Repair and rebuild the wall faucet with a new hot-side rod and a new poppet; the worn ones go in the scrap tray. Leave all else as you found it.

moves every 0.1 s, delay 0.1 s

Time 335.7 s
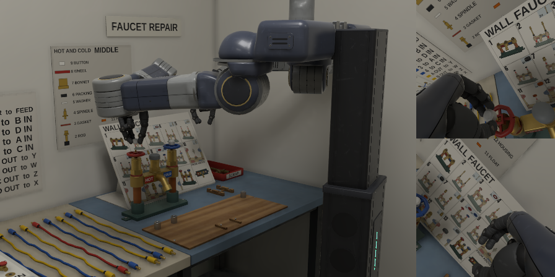C512 R495572679500600500412500547030t515524624i524569625m507569625r490540566l478539560e597520677 L443578623501600500588499453013t515468624i523439625m506441625r490457558l478459552e447533534

hold
hold
L500506500
L499512500t499493498
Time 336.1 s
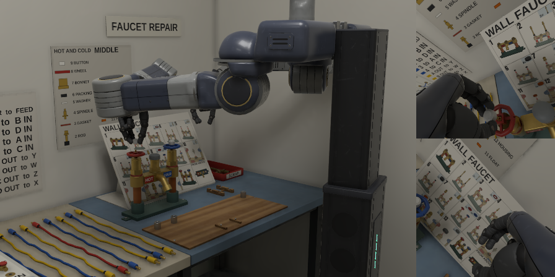C512 R495572679500600500412500547030t515524624i524569625m507569625r490540566l478539560e597520677 L443579623500600500588500453013t515468624i523439625m506441625r490457558l478459552e447534534

L499512499e500503499
L499508498
L500505498
L501505498
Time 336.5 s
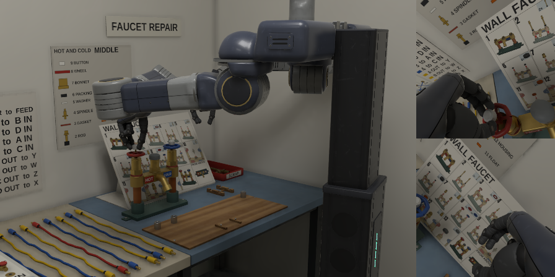C512 R495572679500600500412500547030t515524624i524569625m507569625r490540566l478539560e597520677 L443583623500600500588500453013t514468624i523439625m506441625r490457558l478459552e447535533

L500504498
L500503498
L500502499
hold
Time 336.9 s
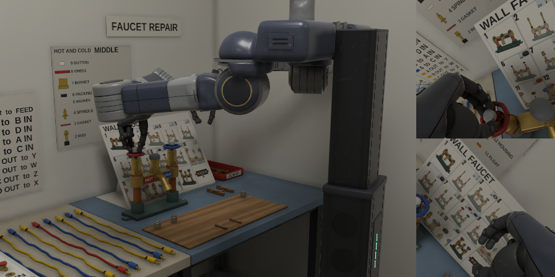C512 R495572679500600500412500547030t515524624i524569625m507569625r490540566l478539560e597520677 L443584623500600500588500453013t514468624i523439625m506441625r490457558l478459552e447536533

hold
L500500498500499500500t500490497i500504499m500504498
Lt501482494i499508497m500508496
Lt503474490i498512496m500512494
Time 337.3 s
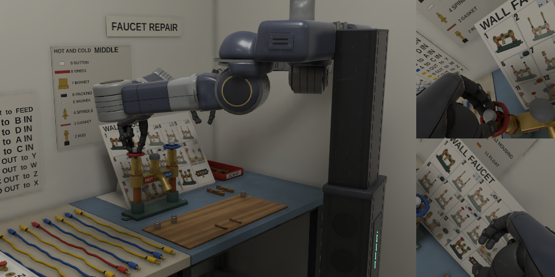C512 R495572679500600500412500547030t515524624i524569625m507569625r490540566l478539560e597520677 L443584623500600500589500454012t514468624i524440625m506441625r490457558l478459552e447536533

Li498512496r500500499
L501501499l501500499
L501503499i498512496
L501505499r500499499l500499499
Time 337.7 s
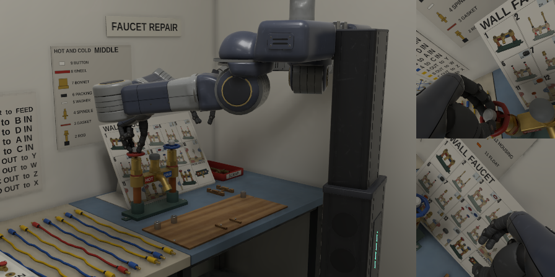C512 R495572679500600500412500547030t515524624i524569625m507569625r490540566l478539560e597520677 L443585623500600500589500454011t514467624i524440625m507442625r490457557l478459552e447536533

L500506498
L500507498
L500509499
hold
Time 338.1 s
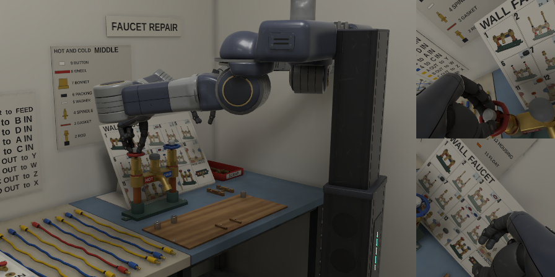C512 R495572679499600500412500547030t515524624i524569625m507569625r490540566l478539560e597520677 L443585623500600501589501454010t514467624i524441625m507442624r490457556l478458551e447537533

hold
hold
L500503499
L500499499
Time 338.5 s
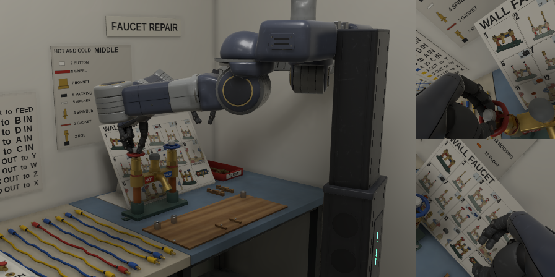C512 R495572678500600500412500547030t515524624i524569625m507569625r490540566l478539560e597520677 L443585623500600501589500454010t514467624i524441625m507442624r490457556l478458551e447537533

L500497499t504474490m499511496
L501496498
hold
hold
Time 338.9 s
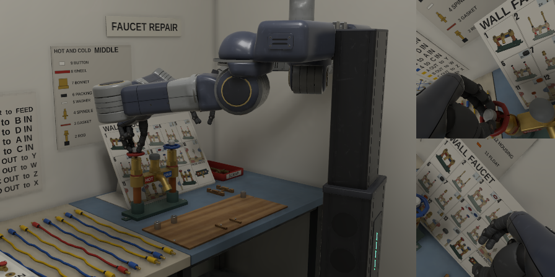C512 R495572679500600500412500547030t515524624i524569625m507569625r490540566l478539560e597520677 L443585623500600500589500454010t514466624i524440625m506442625r490457556l478458551e447537534

hold
hold
hold
Lt503483494i498509497m499508496
Lt501496499i500502499m500502499
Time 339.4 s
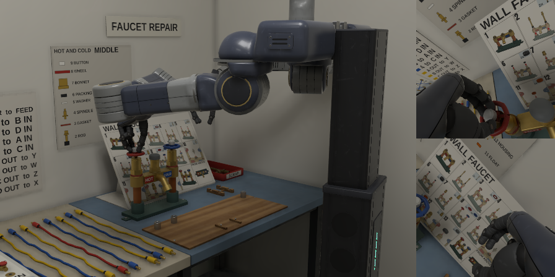C512 R495572679500600500412500547030t515524624i524569625m507569625r490540566l478539560e597520677 L443584623500600500589500454011t514466624i524440625m506442625r490457556l478458551e447537533

Lt500501500i500499500m500499500
L500496499t500502500i500498500m500497500
L500484499t500503500i500497500m500497500
L501473497t500504500i500495500m500493500r500501501l500500501e499485501
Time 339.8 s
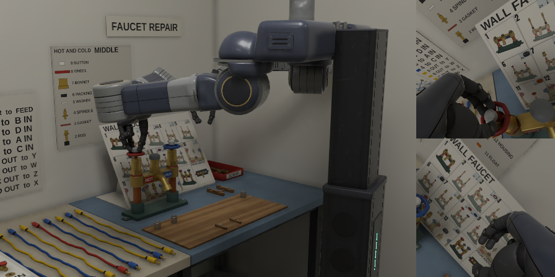C512 R495572679500600500412500547030t515524624i524569625m507569625r490540566l478539560e597520677 L443582623500600500589500454017t515470624i524437625m506439626r490457556l478458551e447536534

L503471489t500512500i500488500m500487500r500502503l501502503e497484493
L505476479t500510500r500503504l501503504e496487486
L508484464r500502506l500501503
L510489452i499498500r500500504l500500502
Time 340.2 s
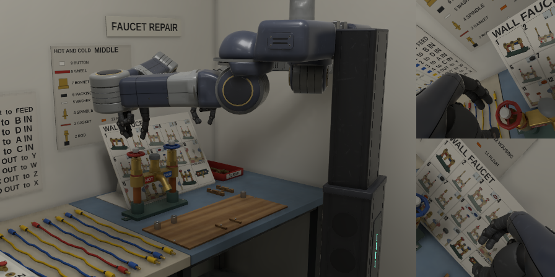C512 R495572679500600500412500547030t515524624i524569625m507569625r490540566l478539560e597520677 L444572617500600500589500454038t515480624i524426625m506427626r490459560l478460554e446531530

L512493447r500500504l500500502
L513494446e499499454
L513494446r500500502l500500502
L513493447r500500502
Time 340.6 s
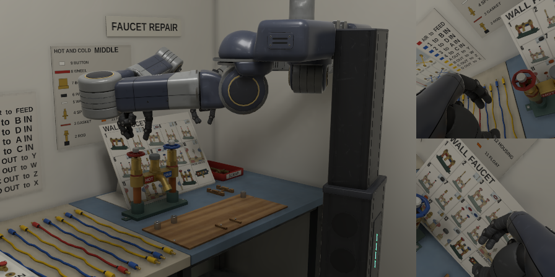C512 R495572679500600500412500547030t515524624i524569625m507569625r490540566l478539560e597519677 L450569595500600501589501454040t515481624i523425625m506426626r490460564l478460557e445530512

L513494447l500500502
L512495450e513502455
L508497468l501500501
hold
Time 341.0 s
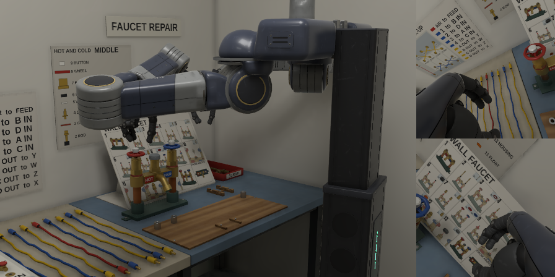C512 R495572679500600500412500547030t515524624i524569625m507569625r490540566l478539560e597519677 L455566574500600501589501454040t515481624i523426625m506426626r490460566l478460559e449531491

Ll501501501
hold
hold
hold
